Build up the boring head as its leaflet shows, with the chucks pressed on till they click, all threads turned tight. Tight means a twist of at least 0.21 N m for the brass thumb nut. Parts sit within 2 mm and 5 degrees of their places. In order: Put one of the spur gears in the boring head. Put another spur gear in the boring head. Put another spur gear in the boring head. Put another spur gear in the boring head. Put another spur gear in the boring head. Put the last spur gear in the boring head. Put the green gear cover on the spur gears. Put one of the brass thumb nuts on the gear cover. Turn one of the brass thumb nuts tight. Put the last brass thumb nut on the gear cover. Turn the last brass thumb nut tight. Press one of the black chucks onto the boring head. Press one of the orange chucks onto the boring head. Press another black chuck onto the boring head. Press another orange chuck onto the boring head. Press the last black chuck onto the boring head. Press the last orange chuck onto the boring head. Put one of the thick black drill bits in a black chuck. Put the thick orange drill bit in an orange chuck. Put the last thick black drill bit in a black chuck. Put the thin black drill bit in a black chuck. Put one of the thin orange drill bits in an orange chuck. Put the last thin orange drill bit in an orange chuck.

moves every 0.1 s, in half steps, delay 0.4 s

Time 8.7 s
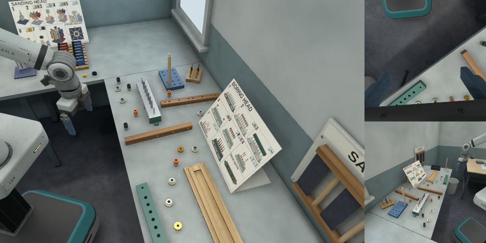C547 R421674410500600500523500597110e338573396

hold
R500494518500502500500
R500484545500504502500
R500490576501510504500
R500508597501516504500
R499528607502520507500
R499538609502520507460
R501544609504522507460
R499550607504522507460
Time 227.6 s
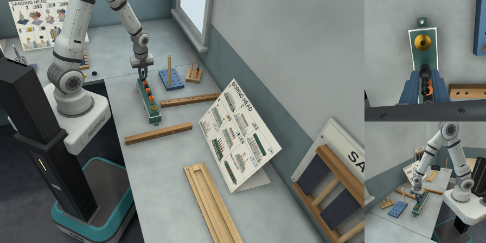C547 R458722538501600500594499534019e423584503

R534422537
R554430556500500502503
R567444572
R574460577
R578480578
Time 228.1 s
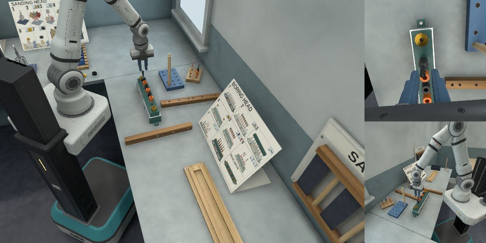C547 R460706540501600500594499534019e415579495

R585498576
R589522566
R591540557
R592554545
R593560534
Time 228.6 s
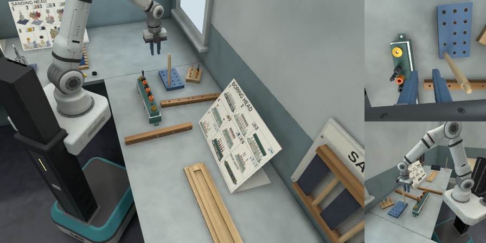C547 R481696560500600500594500534022e425586505

R593566524
R594566518
R595566514
R596564511500502498500
R593560508
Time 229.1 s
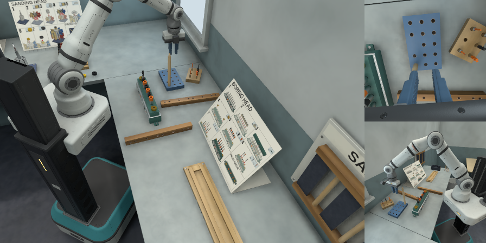C547 R502707570499600500594501534022e444603517

R585554506
R565542503
R543532502
R520516501
hold
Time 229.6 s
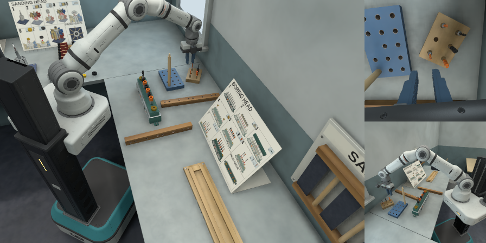C547 R528724573499600500594501533022e460626522

R502498500
hold
R500500500
R498504500
R498520500
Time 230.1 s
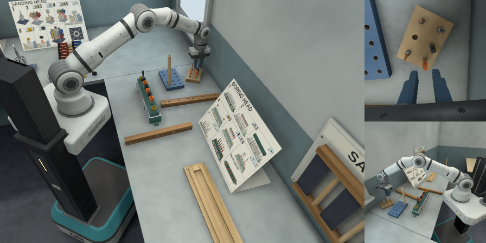C547 R533729573500600500594500533022e464633523

R498540500
R498556500
R498558500
R500550500
R500540500
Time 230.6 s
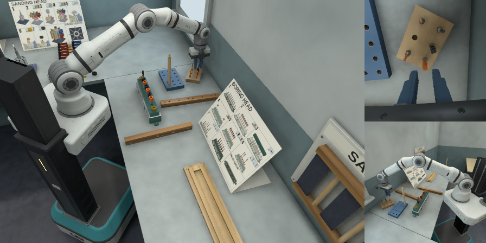C547 R533731573500600500594500533022e465634523

R500528500
R500520500
R500510500
hold
hold
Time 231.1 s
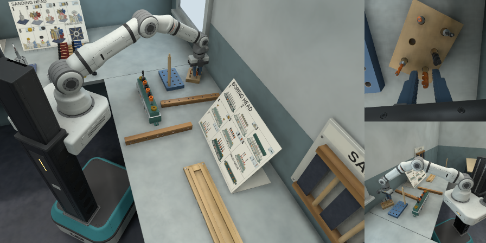C547 R533744573500600500594500533022e467641525

R500500500500500500478
R500500500
hold
hold
hold
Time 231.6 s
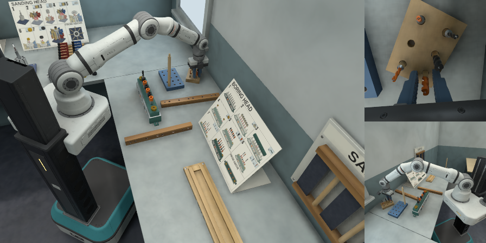C547 R533746573500600500594500533022e467642525

hold
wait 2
R500478500
R499456498
R496438493
R488438481
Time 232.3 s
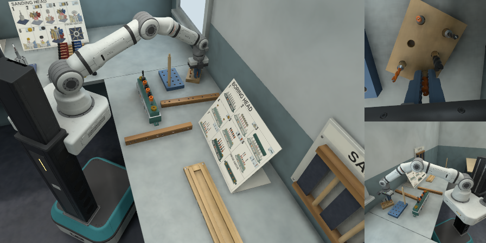C547 R533746573500600500594500533009e467642525

R471444456
R455454430
R445460413
R444464408
R443462410
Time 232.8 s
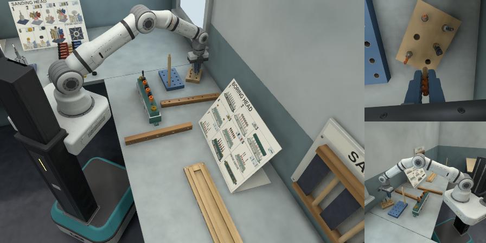C547 R529732567500600500594500533009e463629522

R440458416
R432456424
R424456432
R414460445
R406464455
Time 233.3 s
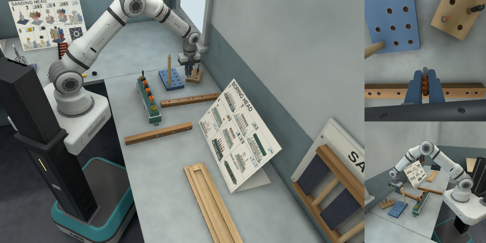C547 R516723547501600500594499533009e453606509

R399470468
R395476475500498502500
R392486480
R393492485
R398498488
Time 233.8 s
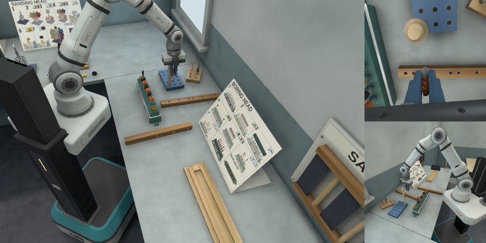C547 R494713534501600500594499533009e436589499

R408504490
R430510492
R452510495
R476506498
hold
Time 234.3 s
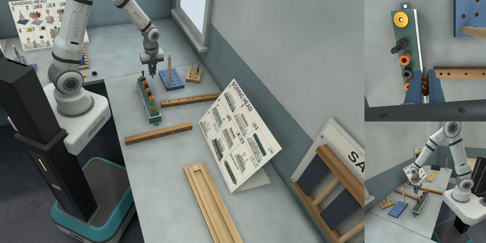C547 R467712531500600500594500534009e421581494

hold
R502500500
R502502500
R502514500
R502526500
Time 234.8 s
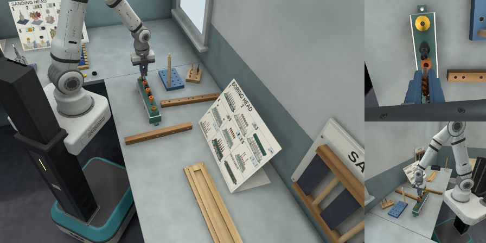C547 R461713530500600500594500534009e418580494

R500528500
R500522500
R500524500
R500530500
R500522500
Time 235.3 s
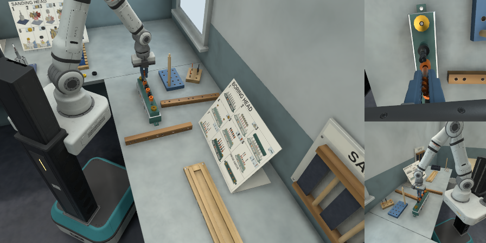C547 R461717530500600500594500534009e421582497

R500508500
hold
hold
R500502500500500500510
hold
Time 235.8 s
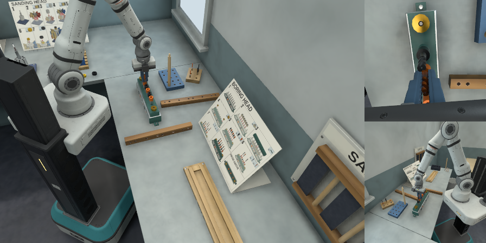C547 R461722530500600500594500534009e425584499

hold
hold
hold
hold
R500484500
R500458500
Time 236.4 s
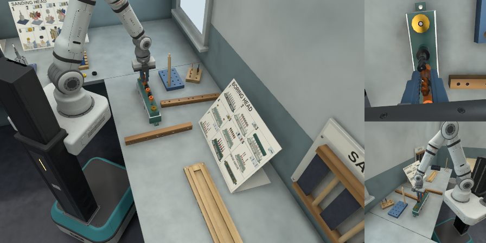C547 R461723530500600500594500534019e425584500

R502436507
R508428518500498500500
R523440542500496500500
R539462571500492500500
R554482593500490500503
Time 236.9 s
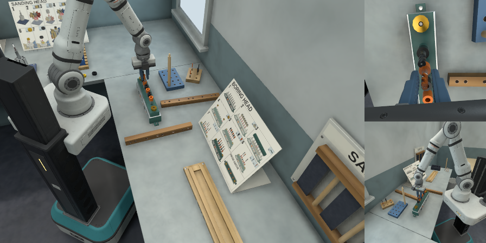C547 R461715531500600500594500534019e420581496

R561494599500490500500
R566498596500490500500
R571502589500490500500
R579506583500490500500
R587512574502492500500
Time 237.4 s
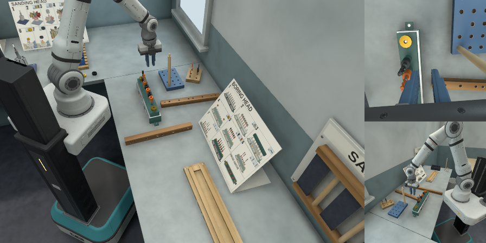C547 R472706548500600500592500540022e422584501

R594518562502492499500
R599524550502492499500
R601532541500490498500
R605536533500492498500
R604542529500492498500
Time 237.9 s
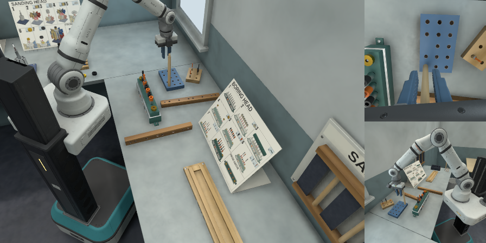C547 R493708568500600500588500547022e437597515

R603546527502492500500
R597550525502492500500
R590550528500494498500
R572544525500496498500
R549536520
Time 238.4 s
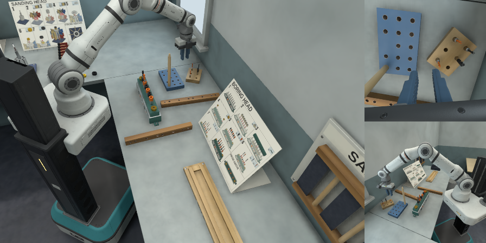C547 R519718576499600500584500554022e454618523

R528524511
R512512503500500498500
hold
R500498500
hold
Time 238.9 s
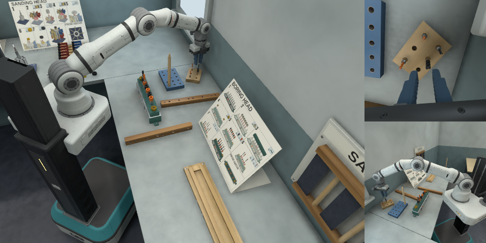C547 R535728581499600500583500556022e465641527

hold
R498520500
R498542500
R498558500
R500556500
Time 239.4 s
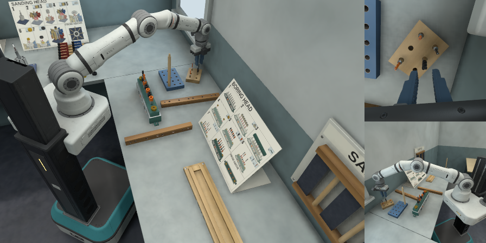C547 R535728582500600500583500556022e465641527

R500548500
R500540500
R500530500
R500520500
R500510500
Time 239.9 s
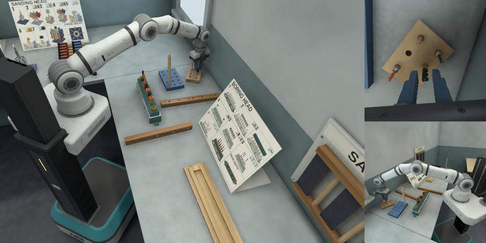C547 R535741582500600500583500556022e466648529

hold
hold
R500498500500500500478
hold
hold
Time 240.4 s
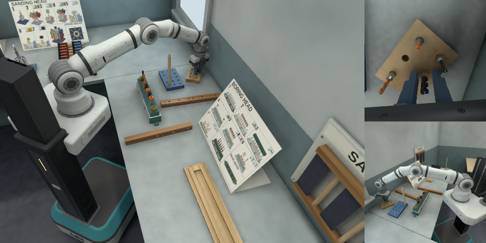C547 R535746582500600500583500556022e467651529

hold
hold
hold
R500476500
R499452498
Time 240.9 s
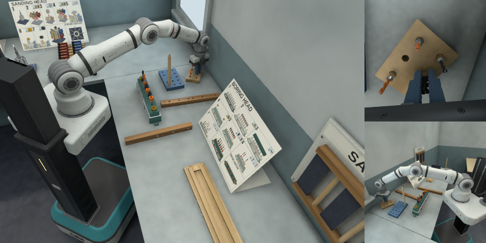C547 R535745582500600500583500556009e467651529

R495432486
R487434470
R476444439500504500500
R464456411500508500500
R453460396500510500500
R448458399500508502500
R440458406500508502500
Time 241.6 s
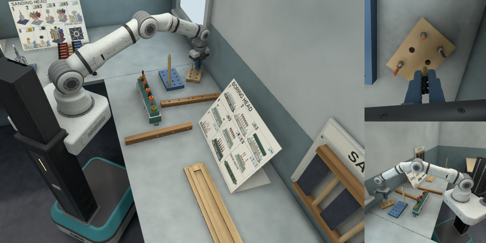C547 R533733578500600500583499556009e464635525

R433458410498508501500
R424462412498510501500
R421466415498510501500
R419470417500510502500
R417474418500508500500
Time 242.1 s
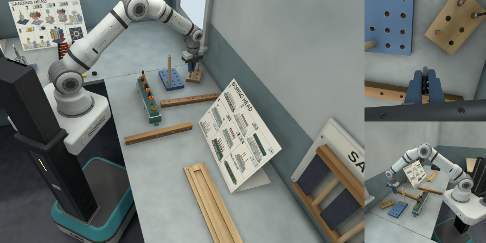C547 R520723554500600501587499550009e454608511

R412478419500508500500
R412482419498508501500
R412486421498508501500
R411490423500508502500
R414494428500508502500
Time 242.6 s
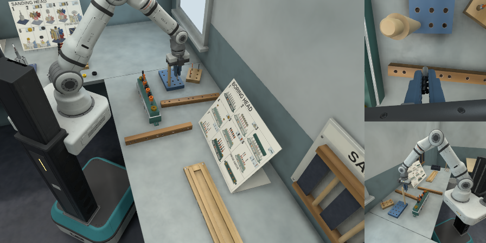C547 R497714531501600501591499542009e439590498

R421498434500508502500
R438504448
R457506465
R479504483
R493502494500502500500
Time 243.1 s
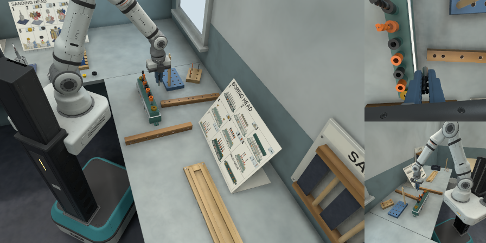C547 R477712514500600501593500536009e423580487

hold
hold
R502512500
R502526500
R502528499
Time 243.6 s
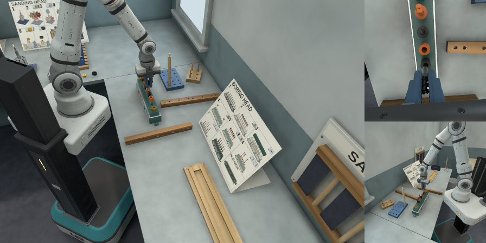C547 R469713508500600501594500534009e420578484

R502522500
R500524500
R500530500
R500522500
hold
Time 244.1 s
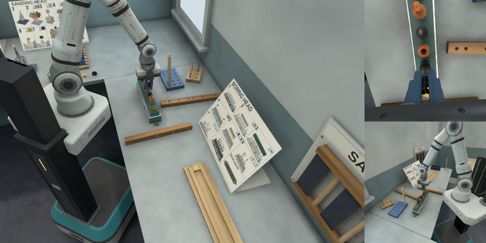C547 R470718507500600500594500534009e425580486

hold
R500502500500500500510
hold
hold
hold
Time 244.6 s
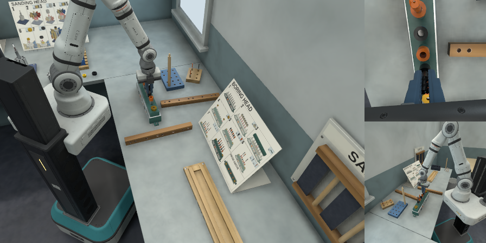C547 R470722508500600501594500534009e428582488

R500496500
R500470500
R502442500
R505422505
R515418516
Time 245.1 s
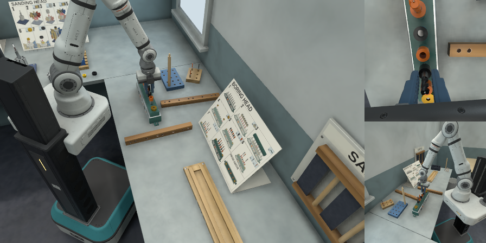C547 R470722508500600501594500534019e428582488

R540430540505506503500
R563448564511510505503
R577470582513512505500
R580486589513512505500
R580498589514512503500
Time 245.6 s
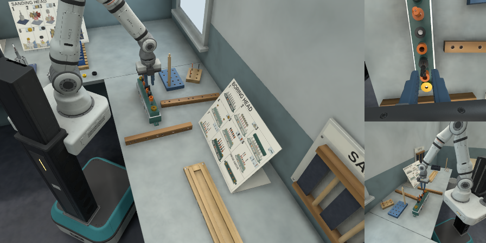C547 R472706510500600501594499533019e417577483

R580504589514512503500
R580510589516514502500
R579516591516514502500
R577522590516512502500
R575526590514512501500
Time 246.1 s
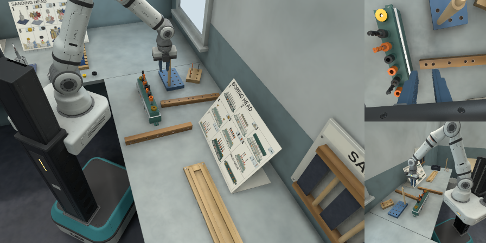C547 R491701530497599512597500523022e431584491

R573532591514514501500
R573534591515514499500
R571538591516512500500
R569542590516512500500
R565546590516514500500
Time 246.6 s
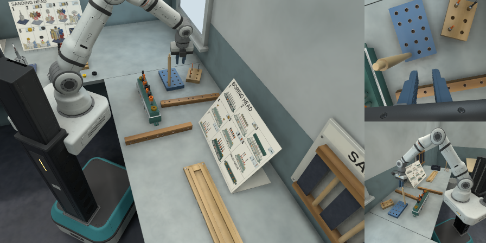C547 R513706555497597526599500511022e447598502

R563548591515514499500
R553550587515512499500
R543552580513510499500
R527548558509508498500
R514538536
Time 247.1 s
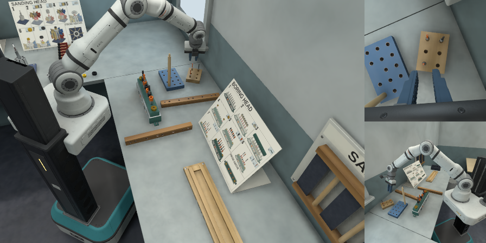C547 R530717578500593538600501500022e461618513

R506520516
R503506505502502499500
R500500500
hold
R500504500
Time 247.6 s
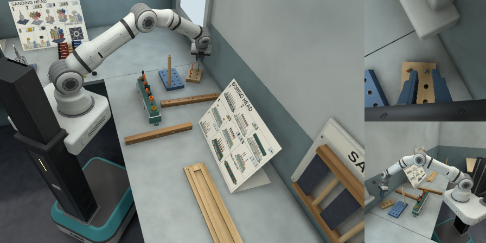C547 R537727591502590543600500495022e466632520

R500520500
R499540498
R496554499
R498558500
R500550500
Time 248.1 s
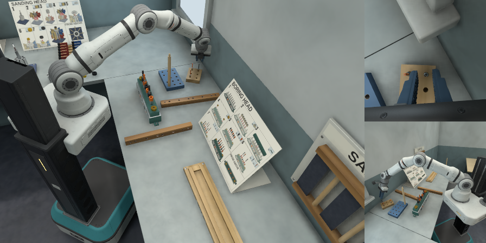C547 R537729591503590544600500494022e466633520

R500540498
R500528500
R498522500
hold
hold
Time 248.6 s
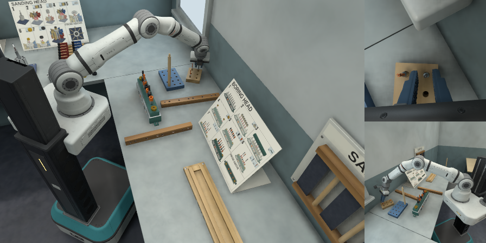C547 R537741591503590544600500494022e468640521

hold
R500500500500500500478
hold
hold
hold
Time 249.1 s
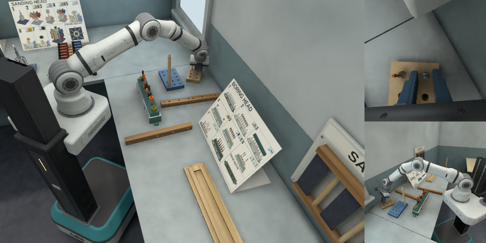C547 R536744591503590544600500494022e469642522

hold
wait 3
R500478500
R500456498
R498438489500498500500
R496440474500496500500
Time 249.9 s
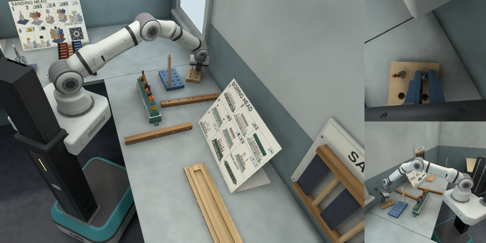C547 R536745591503590544600500494009e469642522

R491450444500490500500
R482466413500484500500
R471472397500480500500
R463472399500480502500
R450468406500480502500
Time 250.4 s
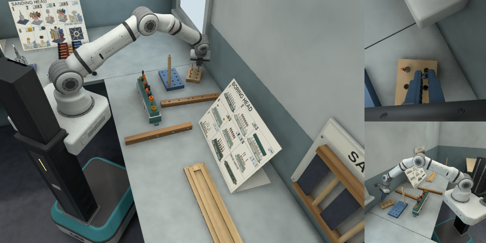C547 R535731583501590544600499499009e467631518

R439464411500482502500
R429462419500482500500
R421462428498484500500
R415464434498484501500
R410466439500486502500
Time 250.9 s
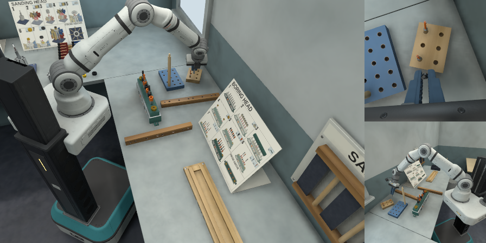C547 R525724561494590544599499514009e462613504

R407470443500488502500
R405472442500488502500
R402476444500490502500
R402482444500492502500
R402486444498492500500
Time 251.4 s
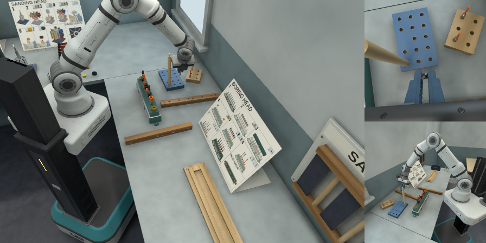C547 R501715544489590543596499527009e449596495

R404490444
R410494448500496502500
R419500452500496502500
R439506463
R457510475
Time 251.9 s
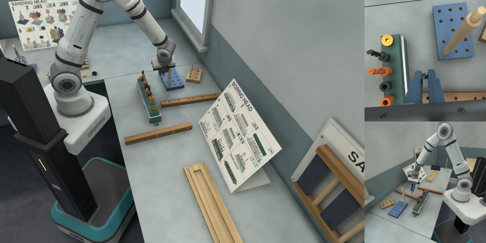C547 R476711530487590542595499532009e433584486

R479508487
hold
hold
hold
R498512500
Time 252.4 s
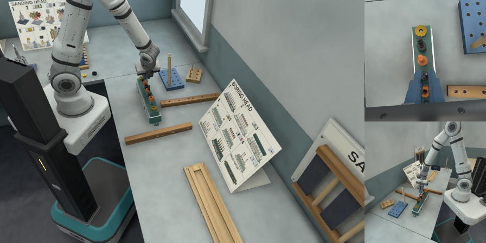C547 R464712523486590541594500534009e426580483

R499526498
R499528498
R500524500
R500526500
R500530500
R500522500
